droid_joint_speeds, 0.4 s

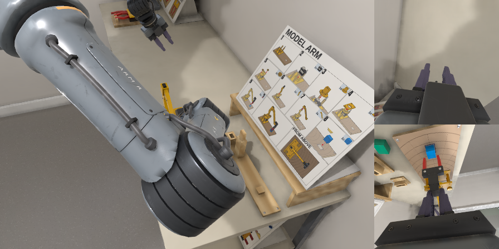R joints 49 55 -98 113 -27 -5 37, 302 -86 158, -1 67 -74, -100 -2 0, 17. L joints 66 79 -117 115 -13 -35 25, 389 401 159, 48 3 -88, -85 -21 -47, 34. Torso joints 594. Base. Camera 140 -680 793, 21 67 -71, 95 -30 1

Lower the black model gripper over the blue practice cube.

[-0.05, -0.04, -0.01, -0.09, 0.06, 0.02, -0.07, 0.99, 0.00, 0.00, 0.00, 0.00, 0.00, 0.00, 0.00, 0.64, 0.000, 0.000, 0.000, 0.000]
